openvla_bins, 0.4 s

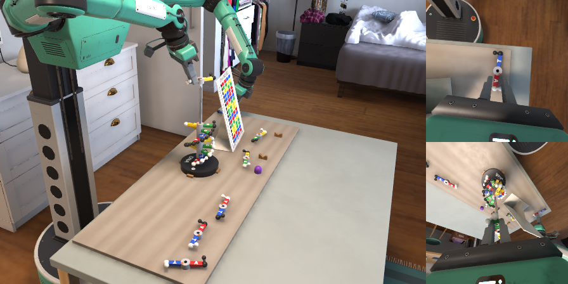R -63 -198 1254, 30 73 61, -48 -43 76, 11. L 93 -158 1780, -34 72 60, 51 -39 76, 21. Base. Camera 770, 3 -88 -48

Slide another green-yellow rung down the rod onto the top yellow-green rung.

127 145 137 126 128 126 1 128 128 128 128 128 128 49 128 128 128
